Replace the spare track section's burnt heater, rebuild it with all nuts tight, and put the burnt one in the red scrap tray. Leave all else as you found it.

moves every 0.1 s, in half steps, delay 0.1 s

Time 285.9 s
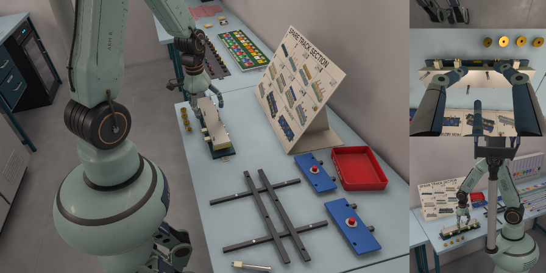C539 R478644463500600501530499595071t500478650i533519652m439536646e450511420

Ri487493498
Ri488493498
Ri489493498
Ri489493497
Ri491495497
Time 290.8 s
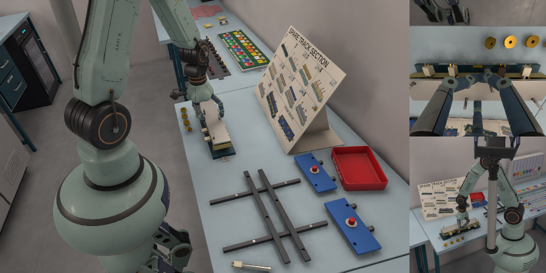C539 R479653464499600500530500595035t500495645i505503645m443532648e456516427

R500480500
R500482500
R500488500
hold
hold
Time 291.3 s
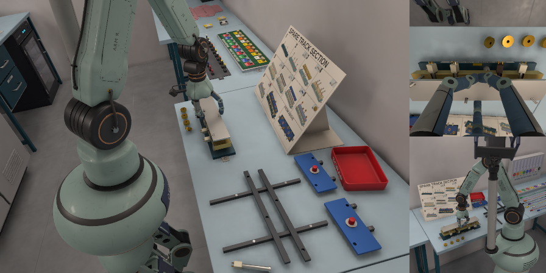C539 R479650464499600500530500595035t500495645i505503645m443532648e454514425

R499496498501500497500
hold
R500494500
hold
hold
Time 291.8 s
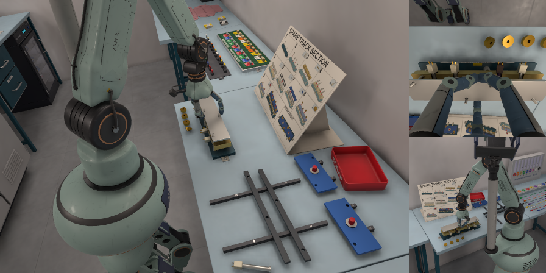C539 R479650464499600500530500595035t500495645i505503645m443532648e454514425

hold
R500492500
R500488500
R500484500
R500484500
R500486500
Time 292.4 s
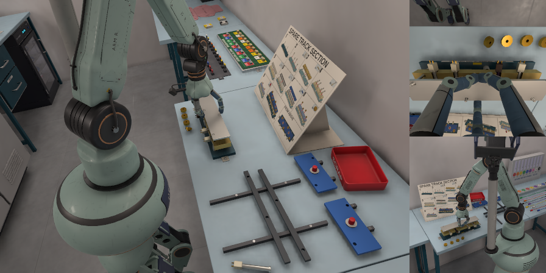C539 R479648464499600500530500595035t500495645i505503645m443532648e453513424

R500486500
hold
hold
hold
hold
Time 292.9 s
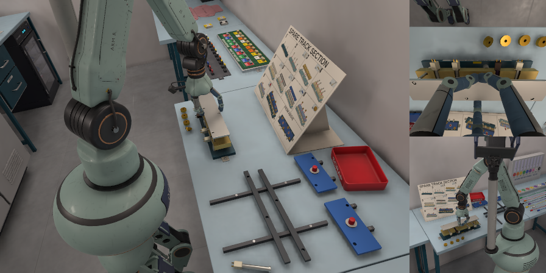C539 R478647464499600500530500595035t500495645i505503645m443532648e453513423

hold
hold
R499486498
R499476498
R499472498
R500472500
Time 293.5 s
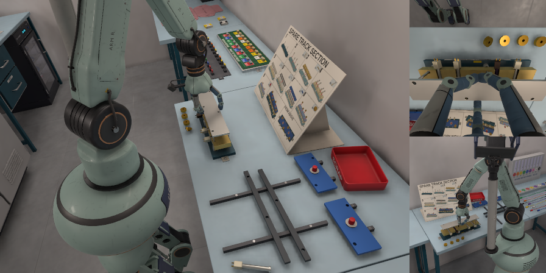C539 R478644463499600500530500595035t500495645i505503645m443532648e451512421

R500466500
R501462497
R507468486
R516478471
R528488453
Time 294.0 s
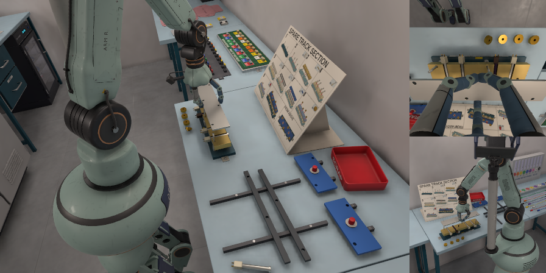C539 R480637460499600500530500595035t500495645i505503645m443532648e448509415

R538494436
R548500419
R554506407
R556508407
R557508404
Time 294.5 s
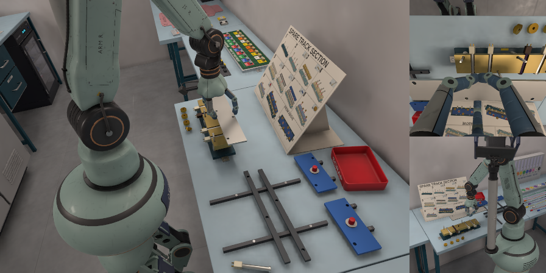C539 R494638439499600501530499595035t500495645i505503645m443532648e451508407

R553508406
R553508406
R552508404
R550510403
R548514403
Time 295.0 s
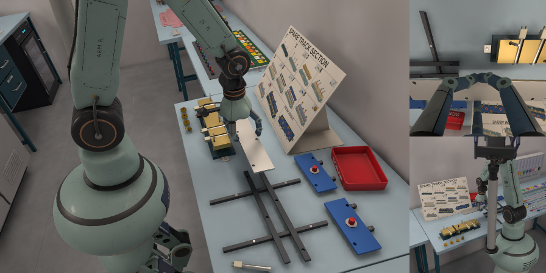C539 R509642412499600501530499595035t500495645i505503645m443532648e459510400

R547516402
R549518401
R549522405
R554526407
R556528413
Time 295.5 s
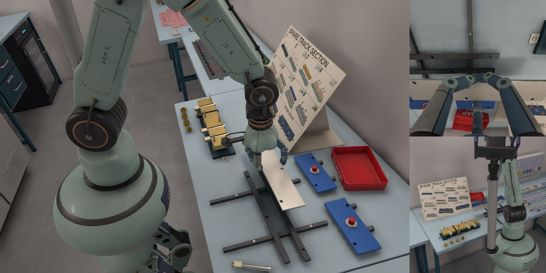C539 R523649386499600501530499595035t500495645i505503645m443532648e472517391

R560530422
R561530433
R549522453
R535516470
R518506486
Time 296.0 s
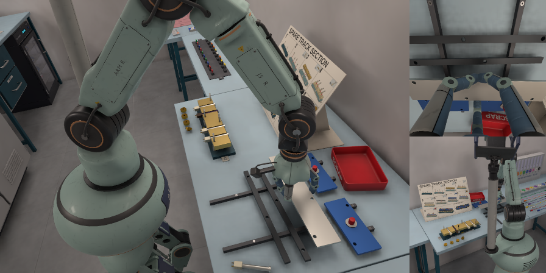C539 R537657370499600501530500595035t500495645i505503645m443532648e485527382

hold
hold
hold
hold
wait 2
R500514500499498494500
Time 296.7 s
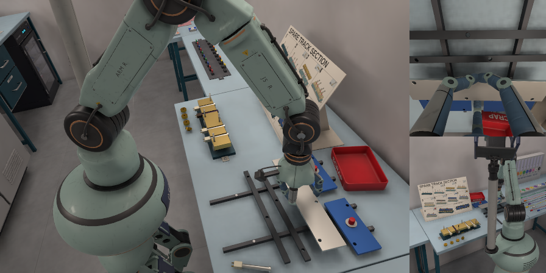C539 R537657370499600500530500595035t500495645i505503645m443532648e485527382

R500532500501496491500
R500530500
R500516500
R500504500
R498498501
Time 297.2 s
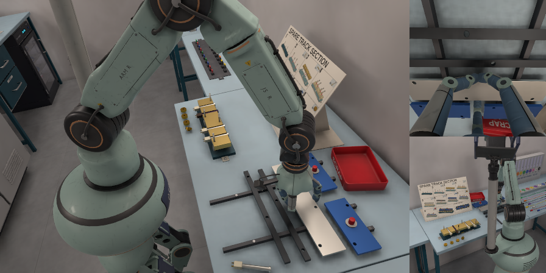C539 R538664370502600500528499596035t500495645i505503645m443532648e488531381

hold
R498496501501500497500
hold
hold
R500500500500500500500t500500499i490494493m508496502
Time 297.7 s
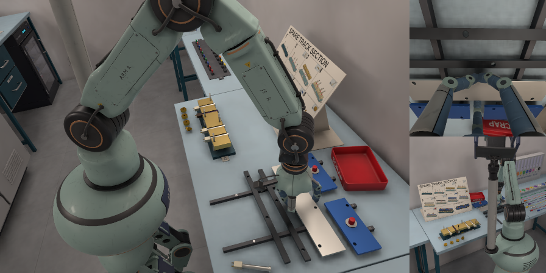C539 R538664370503600501528499596035t500495645i505503645m443532648e488531381

Rt500495502i504502501m494503500
Rm494503500
Rm493504499
Rm498502499
Rm501500499
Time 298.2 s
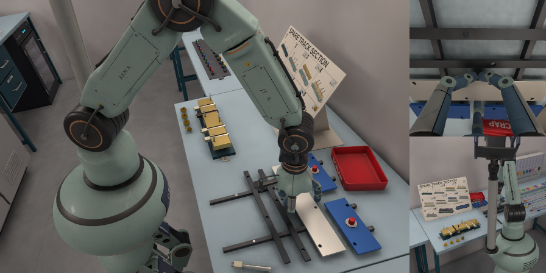C539 R538664370503600501528499596046t500490646i509505646m436536648e488531381

Rm503499499
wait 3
R496496500
R493490499
R495472498500498500500
R494456502500496500500
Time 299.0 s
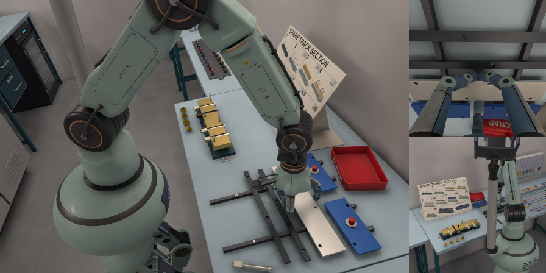C539 R537661370503600501528499596045t500490646i509505646m438535647e486528382

R486456513500492500500
R472460525498484501500
R455468543498476501500
R441474560500468500500
R436478573501460502500
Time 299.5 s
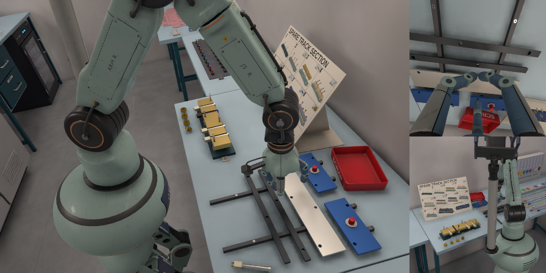C539 R527651379503600500510500600045t500490646i509505646m439535647e475519387

R438480583499454503500
R444482589499450503500
R449480594501446502500
R454478596501442502500
R457478597501440502500
